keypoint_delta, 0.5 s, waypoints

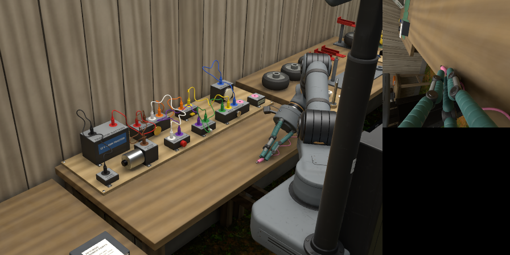R 270 919 1395, -57 56 -60, -44 41 80, 8. Base. Camera 937, 0 50 87, 100 -1 0

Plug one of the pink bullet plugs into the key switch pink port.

R498499499506494488493507512 B500500500
